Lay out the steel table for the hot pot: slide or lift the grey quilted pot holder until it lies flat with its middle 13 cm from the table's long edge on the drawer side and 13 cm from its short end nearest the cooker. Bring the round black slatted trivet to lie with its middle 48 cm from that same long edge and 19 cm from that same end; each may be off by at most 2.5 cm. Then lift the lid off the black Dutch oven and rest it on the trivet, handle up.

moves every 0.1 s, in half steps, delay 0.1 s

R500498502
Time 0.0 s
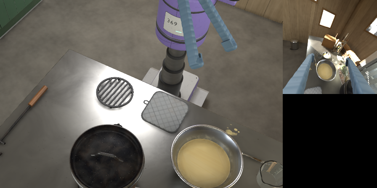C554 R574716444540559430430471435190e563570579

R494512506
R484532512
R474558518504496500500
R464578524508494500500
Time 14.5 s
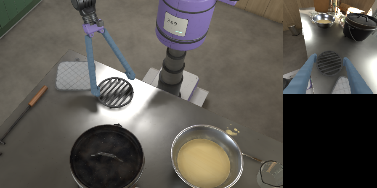C554 R486822490533579448416500446162e464632550

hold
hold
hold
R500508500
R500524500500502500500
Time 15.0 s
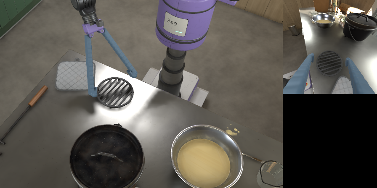C554 R486822490533579448416500446190e464632550

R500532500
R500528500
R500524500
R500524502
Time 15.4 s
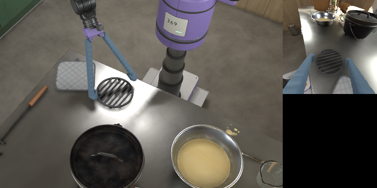C554 R486829490533579448415501447190e460638549

R500520502
R500512500
hold
hold
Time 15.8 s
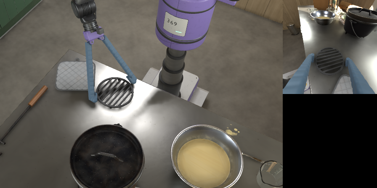C554 R486833490533579448415500447190e458642548

R502502500500502500490
R502502500500502500490
R502502500500502500490
R500504498500502500478
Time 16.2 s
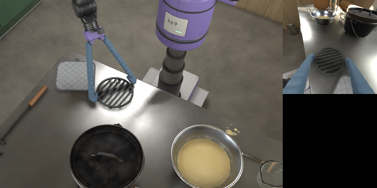C554 R486833490533579448415500447183e458642548

R500504498
hold
hold
hold
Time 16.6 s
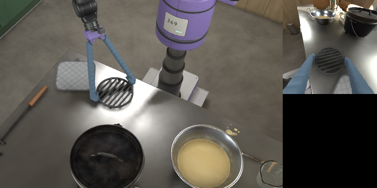C554 R486833491532579448415500447177e459641548

hold
R500488498
R502464496
R502446500
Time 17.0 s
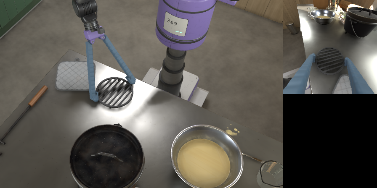C554 R486833490532579448415500447177e459641548

R502440504
R500458502
hold
hold
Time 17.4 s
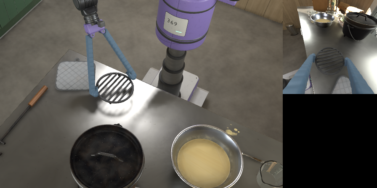C554 R486823490531579448415500448177e465631550

hold
R480494488
R458496469500504500500
R439498453500508500500
